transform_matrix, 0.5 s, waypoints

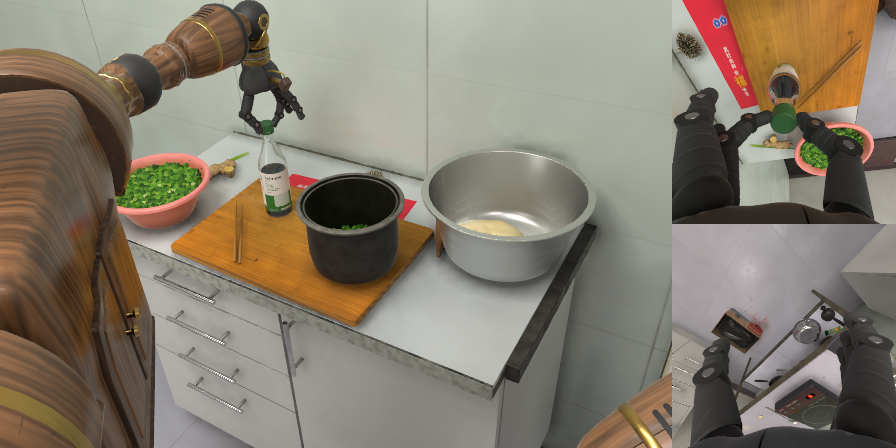R 698 -239 274, 0 0 -100, 0 100 0, 126, tips 0 -75 145, 23 74 147, 0 74 147, -23 74 147. L 359 839 258, 0 1 -100, -87 -49 -1, 24, tips 0 22 144, 23 -79 145, 0 -20 145, -23 -80 145. Camera 287 -490 915, 12 80 -58, 97 -21 -8
right matrix: -1.000 0.000 0.000 0.698 0.000 1.000 0.002 -0.239 0.000 0.002 -1.000 0.274; gripper: 0.126; thumb: 0.000 -0.075 0.145; index: 0.023 0.074 0.147; middle: 0.000 0.074 0.147; ring: -0.023 0.074 0.147
left matrix: 0.492 -0.871 0.002 0.359 -0.871 -0.492 0.011 0.839 -0.008 -0.007 -1.000 0.258; gripper: 0.024; thumb: 0.000 0.022 0.144; index: 0.023 -0.079 0.145; middle: 0.000 -0.020 0.145; ring: -0.023 -0.080 0.145

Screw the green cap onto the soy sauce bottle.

right matrix: -1.000 0.000 0.000 0.699 0.000 1.000 0.000 -0.237 0.000 0.000 -1.000 0.274
left matrix: -0.193 -0.981 -0.003 0.356 -0.981 0.193 0.006 0.841 -0.005 0.005 -1.000 0.248; gripper: 0.009; thumb: 0.000 0.001 0.135; middle: 0.000 0.014 0.129
